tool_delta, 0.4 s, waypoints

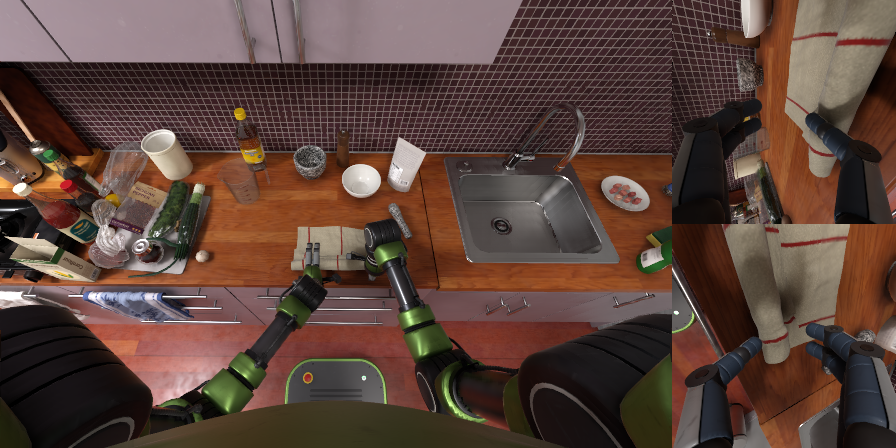R 117 881 372, 3 90 43, 7 -43 90, 48, tips 0 -33 145, 12 32 147, -12 32 147. L -70 872 385, -1 40 91, 1 91 -40, 48, tips 0 33 146, 12 -32 147, -12 -32 146. Base. Head 0 60. Camera 1828, 0 87 50, 100 0 0

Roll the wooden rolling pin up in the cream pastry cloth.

R501512489464502497501t500500500i500500500m500500500 L500500500500500500503t500503500i500499500m500500501 E500500
